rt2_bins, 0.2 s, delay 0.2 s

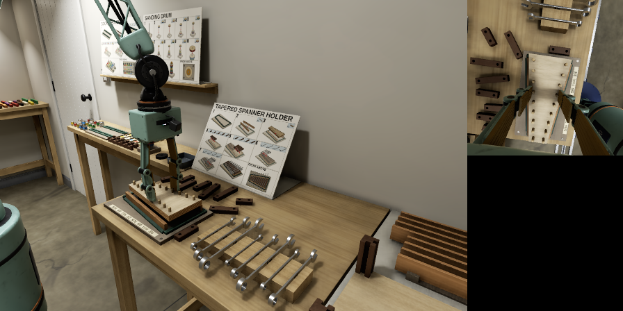R 461 -246 90, 0 -1 -100, -100 -1 0, 73. Base. Camera 12 -930 481, 70 62 -34, 66 -75 -1

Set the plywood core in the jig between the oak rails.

0 128 128 124 128 128 128 163 128 128 128
